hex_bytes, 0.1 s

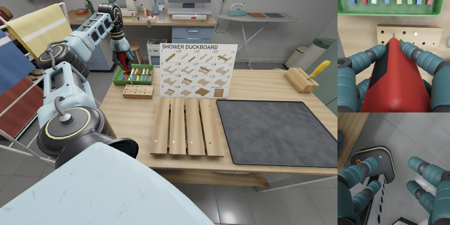R 462 403 -58, 0 100 0, 56 0 -83, 36, tips 19 -26 131, 19 26 131, -19 26 131, -19 -26 131. L -236 363 624, 1 100 -1, 100 -1 -3, 15, tips 22 15 128, 19 -16 130, -19 -15 129, -19 18 131. Base. Head 44 52. Camera 554, 0 78 62, 100 0 0

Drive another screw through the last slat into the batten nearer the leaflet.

800800800800800800ADC800800800800800800800800800800800800800800800800800800FED800800800800800800800800800800800800800800800800800
